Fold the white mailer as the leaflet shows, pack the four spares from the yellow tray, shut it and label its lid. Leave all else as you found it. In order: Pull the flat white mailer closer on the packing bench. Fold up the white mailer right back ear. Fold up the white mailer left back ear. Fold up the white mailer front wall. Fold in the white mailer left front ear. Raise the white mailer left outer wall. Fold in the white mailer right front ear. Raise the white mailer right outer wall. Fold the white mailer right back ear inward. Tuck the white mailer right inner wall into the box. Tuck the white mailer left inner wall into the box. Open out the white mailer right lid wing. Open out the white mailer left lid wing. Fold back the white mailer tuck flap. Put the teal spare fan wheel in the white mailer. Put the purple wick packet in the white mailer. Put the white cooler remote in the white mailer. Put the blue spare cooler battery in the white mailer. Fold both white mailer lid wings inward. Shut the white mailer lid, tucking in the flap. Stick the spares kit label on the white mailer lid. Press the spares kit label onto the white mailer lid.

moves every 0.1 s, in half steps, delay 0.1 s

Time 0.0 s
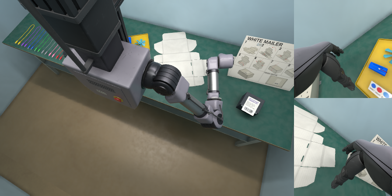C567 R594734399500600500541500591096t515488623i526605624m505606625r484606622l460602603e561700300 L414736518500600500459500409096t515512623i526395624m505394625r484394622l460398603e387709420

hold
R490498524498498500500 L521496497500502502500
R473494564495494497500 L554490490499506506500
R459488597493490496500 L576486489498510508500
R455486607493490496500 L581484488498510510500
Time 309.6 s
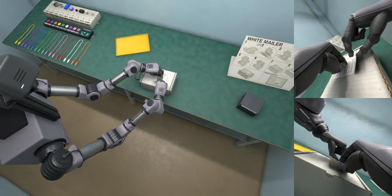C567 R496748384505562578523423560007t514535625i521557625m505557624r488543555l472540550e424738285 L500753397551586498414551504000t514452621i521447626m505451624r488457556l472460551e387726357

R502466498t502498497i500504500m500504501r500497507l501498506
R502462500i500501500m500501501r500498506l500498506 Lt505475486i498522490m500514492
R502460498t503508497r500500505l500499504 Lt504480490i498520492m500511494r500500501
R500458498t503512497 Lt503485493i499517493m500509496l500500501
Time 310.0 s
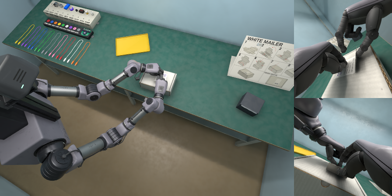C567 R497743384504562578523423560028t514520625i522563625m505564625r489540562l473538557e425737286 L500752396551586498414551504000t515451621i521447626m505451623r488457556l472460551e387726356

R498458491t503515497l500500501 Lt502491496i499515494m500507497r500501502l500501501
R497458487t504518496r500500501l500500501 Lt501497499i499512496m500504499r500501503l500501502
R497468487t505521496 Lt500502501i499510497m500502500r500502503l500501503
Rt505524495 Lr500501503l500501503
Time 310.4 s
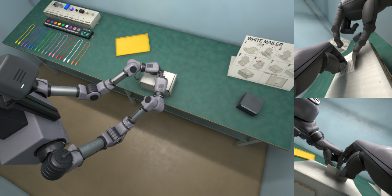C567 R497737384504562578523423560030t513518625i522563625m505563625r489540566l473537559e424737287 L500751397552585498415552504000t516450621i521445627m505450624r488458558l472461552e387726356

R499484494t505525495 Lr500501503l500501503
Rt505526494
R497486493t505525493
R494490488496502501500t505525493 L495542497
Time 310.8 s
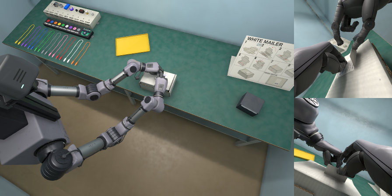C567 R497736384504562578523423560024t514524625i522563625m505563625r489540566l473537560e424737287 L500751397552585498415552504000t516450621i521444627m505450624r489459561l473462556e387726357

R494498482493504503500t503515496 L496544499i499510497r500500501
R492520482490504506500t498491503 L496534501i499509497
R492522482488504506500t497485505 L496536501
R491524486487502505500 L496538501
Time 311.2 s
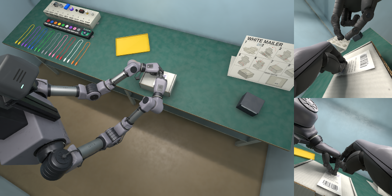C567 R496736381505565576526426562005t518543620i522563625m505563625r489540566l473537560e422738286 L500753397552586498415552504000t515453622i521446627m505450624r489459562l473462556e387726357

R491524488487500505500t498494502 Li499510497
R492526488487500505500t499497501
R492526488486500507500
R492524488486500507500
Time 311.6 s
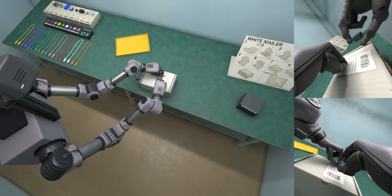C567 R494742378503572569529433569017t515531624i522563625m505563625r489540566l473537560e420739286 L500753397552585498415552504000t516452621i521445627m505450624r489459563l473462556e387726357

R494524488487500505500
R495516493491500504500
hold
hold
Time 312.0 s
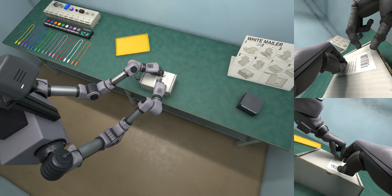C567 R494746376500578563531440574018t515530625i522563625m505563625r489540566l473537560e420739287 L500753397552585498415552504000t516452621i521445627m505450624r489459563l473462556e387726357

hold
hold
R496502499
R494502501
R494502501
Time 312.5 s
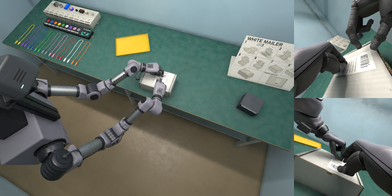C567 R493746376500578562531441574018t515530625i522563625m505563625r489540566l473537560e420739287 L500753397552585498415552504000t516452621i521445627m505450624r489459563l473462556e387726357

hold
hold
R501502506512498494500
R503502513521498490500
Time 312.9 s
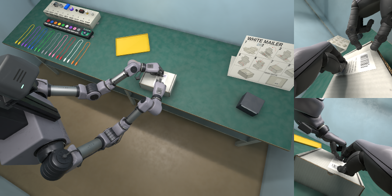C567 R493746376500578562531441574018t515530625i522563625m505563625r489540566l473537560e419739287 L500753397552585498415552504000t516452621i521445627m505450624r489459563l473462556e387726357

R503508513525500489500
R503510513523500491500
R502520509515500495500
R500524502507500497500
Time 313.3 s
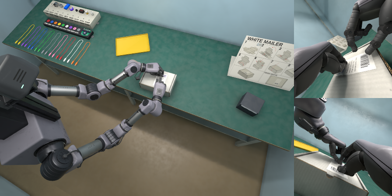C567 R494747379505567574526428564018t515530625i522563625m505563625r489540566l473537560e420741284 L500753397552585498415552504000t516452621i521445627m505450624r489459563l473462556e387726357

R498530500
R496532499 L494536501499502506500
R498524500 L498534510
Rt499493501 L502530519499504506500
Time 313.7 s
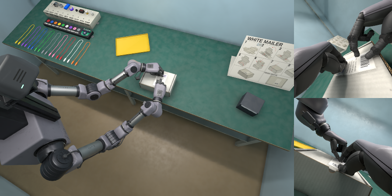C567 R495751380506564576525425561012t516537623i522563625m505563625r489540566l473537560e421741283 L500753397552585498415552505000t516452622i521445627m505450624r489459563l473462556e387726358

R496512501t498488502 L504526528
R495510503500500500500t497485503 L503522530501504504500
R499510512502500500500t496484504 L499522520
R505510524504500499500t496483504
